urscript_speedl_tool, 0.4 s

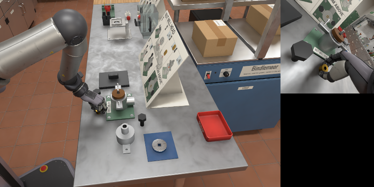R -186 677 629, -1 100 0, 97 1 -23, 18, tips 12 23 104, 20 53 106, 6 54 105, -8 36 49. Base. Camera 1491, -1 68 73, 100 1 0

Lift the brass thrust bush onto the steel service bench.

speedl(in_tool([0.000, 0.000, 0.000, 0.00, 0.00, 0.00]), a=5)
rq_move(173)
set_thumb([0.000, -0.020, 0.002])
set_index([0.001, 0.017, 0.001])
set_middle([0.000, 0.018, 0.002])
set_ring([0.000, 0.000, 0.000])
set_base([0.000, 0.000, 0.000])
